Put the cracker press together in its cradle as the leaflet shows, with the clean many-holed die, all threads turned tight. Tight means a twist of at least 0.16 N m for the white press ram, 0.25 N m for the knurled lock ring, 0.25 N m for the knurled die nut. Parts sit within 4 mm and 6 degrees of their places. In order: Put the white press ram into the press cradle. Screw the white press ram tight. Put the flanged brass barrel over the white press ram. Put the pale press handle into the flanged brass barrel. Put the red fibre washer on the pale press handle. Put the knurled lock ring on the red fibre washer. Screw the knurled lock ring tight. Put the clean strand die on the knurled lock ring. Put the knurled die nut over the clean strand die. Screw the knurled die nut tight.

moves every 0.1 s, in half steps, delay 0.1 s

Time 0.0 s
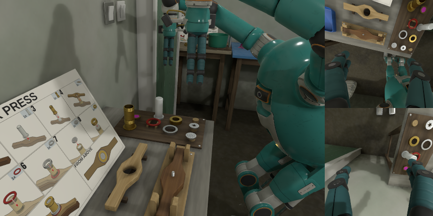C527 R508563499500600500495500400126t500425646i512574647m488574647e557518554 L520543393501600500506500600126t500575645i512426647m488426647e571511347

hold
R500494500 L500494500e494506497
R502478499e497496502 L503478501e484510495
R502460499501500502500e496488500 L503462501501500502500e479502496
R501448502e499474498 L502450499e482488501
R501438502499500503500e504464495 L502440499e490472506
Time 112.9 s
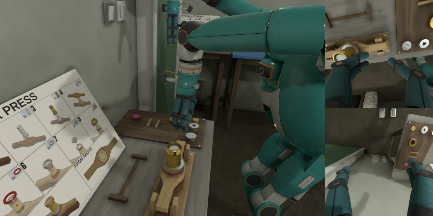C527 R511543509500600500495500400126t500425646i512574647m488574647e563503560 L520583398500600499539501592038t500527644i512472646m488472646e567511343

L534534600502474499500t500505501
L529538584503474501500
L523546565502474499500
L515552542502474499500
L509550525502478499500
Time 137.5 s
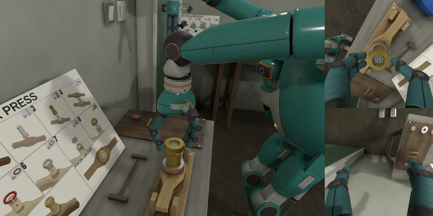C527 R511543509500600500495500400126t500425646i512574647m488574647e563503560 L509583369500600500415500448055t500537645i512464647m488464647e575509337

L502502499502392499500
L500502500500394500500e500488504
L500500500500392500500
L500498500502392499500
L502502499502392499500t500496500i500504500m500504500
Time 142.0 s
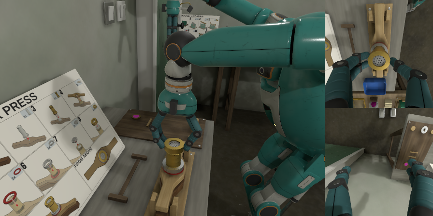C527 R511543508500600500495500400126t500425646i512574647m488574647e563503560 L509583369500600500595500469045t500533645i512471647m488471647e575514336

L500502500500456500500t500503500i500496500m500496500
L500502500500422500500t500504500i500494500m500494500
L500500500500400500500e497494506
L500500500502394499500t500501500
L500500500502392499500
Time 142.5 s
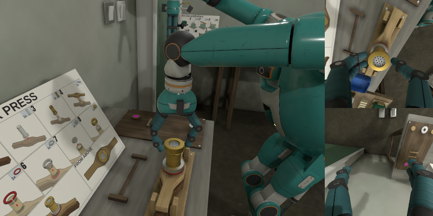C527 R511543509500600500495500400126t500425646i512574647m488574647e563503560 L509583369500600500595500532055t500537645i512465647m488465647e574513336

L500500500500392500500e498496504
L500500500500392500500
L500500500500392500500
L500500500502392499500e500490504
L500500500502392499500
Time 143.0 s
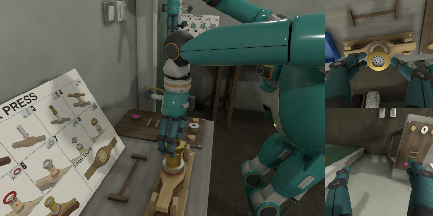C527 R511543509500600500495499400126t500425646i512574647m488574647e563503560 L509583369501600500523500597056t500537645i512464647m488464647e574512337

L500498500500392500500
L500502500500392500500
L500500500501392502500
L499500498500392500500
L499500498500394500500e499494503
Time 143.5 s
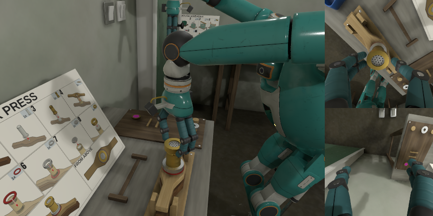C527 R511543509500600500495500400126t500425646i512574647m488574647e563503560 L509583370500600501429500570056t500537645i512464647m488464647e574512337

L500500500500392500500
L500500500500392500500
L500502500502392499500e502490503
L500500500503394501500
L500498500501392502500
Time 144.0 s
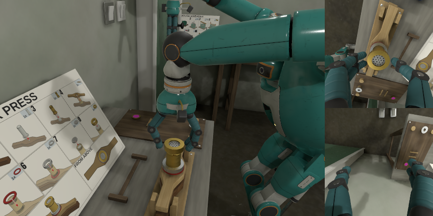C527 R511543509500600500495500400126t500425646i512574647m488574647e563503559 L509583369500600501403501476056t500537645i512464647m488464647e574510338

L502498499500392500500
L500500500500394500500
L500500500502394499500
L500500500502392499500e498490505
L500500500500390500500
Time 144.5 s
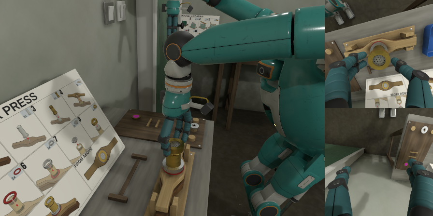C527 R511543509500600500495499400126t500425646i512574647m488574647e563503560 L509583369500600501469501405056t500537645i512464647m488464647e574508338

L500500500500392500500
L500500500502394499500t500495500i500505500m500505500
L500500500502392499500
L501500502500416500500t500495500i500505500m500506500e499494503
L501500502500462500500t500501500i500506500m500506500
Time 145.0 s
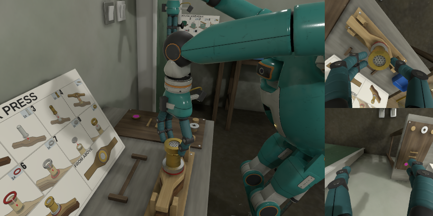C527 R511543509500600500495500400126t500425646i512574647m488574647e563503560 L509583369500600500564500423048t500533645i512468647m488468647e574507338

L500500500500492500500t500501500i500506500m500506500
Li500506500m500506500
L500500500i500501500m500501500
L500500500500524500500t500495499i500503499m500504499
L500500500500568500500t500490498i500506498m500506498
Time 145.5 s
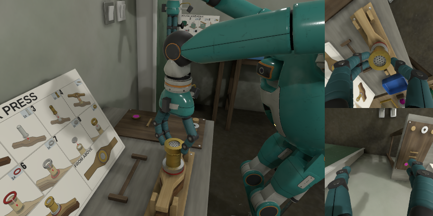C527 R511543509500600499495499400126t500425646i512574647m488574647e563503560 L509583369500600500569500427045t500535646i512472647m488472647e574507339

L502502499500598500500t500487497i500509497m500509497
L500500500498608501500i500508498e502500499
L499500498498610501500i500509498m500509498
L499500498500610500500
L499500498500612500500
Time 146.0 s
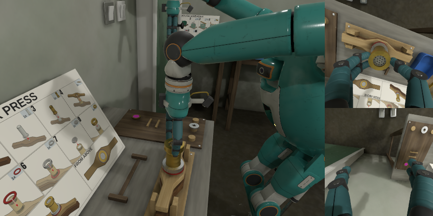C527 R511543509500600499495499400126t500425646i512574647m488574647e563503560 L509583369500600500483500401042t500533645i512473646m488473647e574509338

L497500499498610501500
L498500501498608501500e498500501
L498500501500610500500
L498500501500612500500
L498500501498610501500
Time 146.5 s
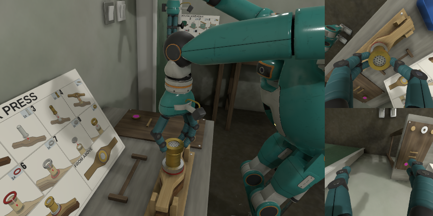C527 R511543509500600500495500400126t500425646i512574647m488574647e564503559 L509583369501600501406501465042t500532645i512473646m488473647e574510337

L497500502498610501500
L497500502498610501500e499498503
L498500504500610500500
L499500503500610500500
L499500503501610502500
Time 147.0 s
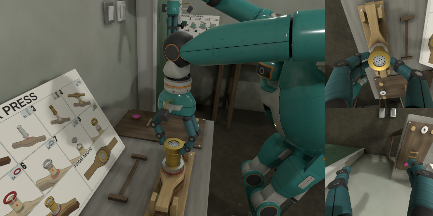C527 R511543509500600500495500400126t500425646i512574647m488574647e563503560 L509583369501600500422501563042t500532645i512473647m488473647e574511337

L499500503501610502500
L498500505500610500500e498502501
L498500505500612500500
L500500504500610500500
L500500504500610500500
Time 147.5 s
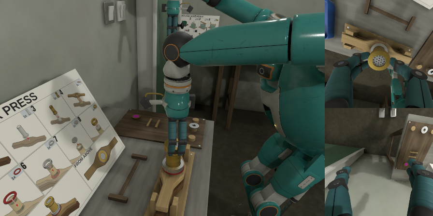C527 R511543508500600500495500400126t500425646i512574647m488574647e563503560 L509583369501600500515500599042t500532645i512473647m488473647e574513337

L500500504500610500500e502500499
L500500504500610500500
L500500504500610500500
L501500502500612500500
L501500502500610500500e502502499
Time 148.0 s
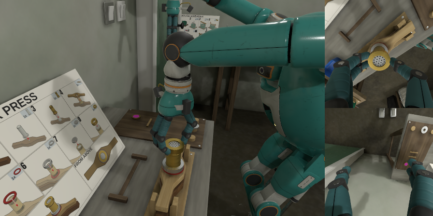C527 R511543509500600500495500400126t500425646i512574647m488574647e563503560 L509583369500600499593500538042t500532645i512473647m488473647e574514336

L501500502500610500500
L501500502500584500500t500495499i500505499m500505499
L501498502499540498500t500499500i500500501m500501500
L501498502499504498500t500501500i500498500m500498500
L501500502500484500500t500503500i500497500m500497500
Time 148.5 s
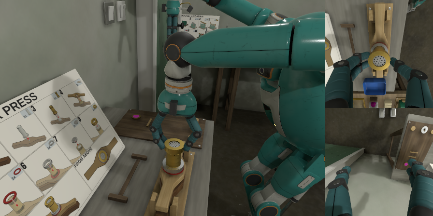C527 R511543509500600500495500400126t500425646i512574647m488574647e563503560 L509583369500600500595500470044t500533645i512472647m488472647e574515336

L500500500501458502500t500504500i500496500m500496500
L500500500500426500500t500505500i500493500m500493500e498494501
L500500500500404500500t500502500
L498500501500396500500
Re498502501 L500504500502396499500e498494504
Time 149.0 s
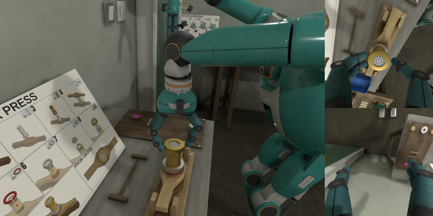C527 R511543509500600500495500400126t500425646i512574647m488574647e564502559 L509583369500600499595500530055t500537645i512465647m488465647e574514336

L500500500503398501500
L500498500500398500500m500500499
L500498500500398500500
L500500500500396500500
L499502498500396500500e502494503
